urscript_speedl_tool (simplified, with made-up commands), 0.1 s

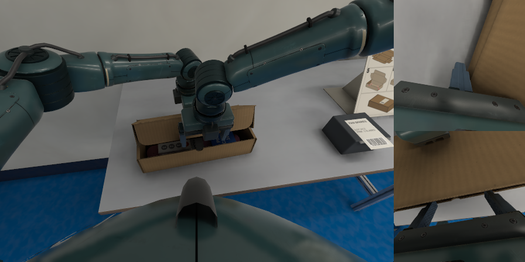R 18 391 300, -5 98 17, 98 1 21, 100. L -30 448 460, -3 99 16, 23 16 -96, 0. Base. Head 0 50. Camera 500, 0 77 64, 100 0 0

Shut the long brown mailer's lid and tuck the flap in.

right: speedl(in_tool([0.000, -0.008, -0.004, 0.00, 0.00, 0.00]), a=5)
right: rq_move(112)
left: speedl(in_tool([-0.008, -0.006, 0.000, 0.12, -0.01, 0.05]), a=5)
left: rq_move(254)
set_base([0.000, 0.000, 0.00])
set_head([0.00, 0.00])
